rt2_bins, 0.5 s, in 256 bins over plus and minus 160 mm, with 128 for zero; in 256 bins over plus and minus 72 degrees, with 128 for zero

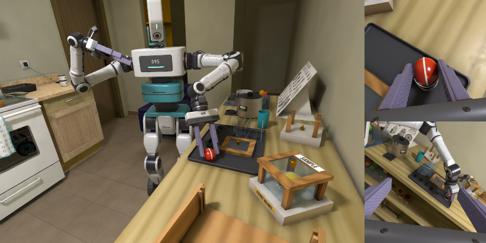R 372 -87 371, 0 92 -39, 94 14 33, 128. L 659 339 37, 52 23 -83, 40 -92 0, 48. Base. Camera 1303 362 446, -90 -17 -39, -16 98 -6

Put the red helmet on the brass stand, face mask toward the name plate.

0 128 128 128 128 128 128 0 115 150 157 128 128 132 179 128 128 128
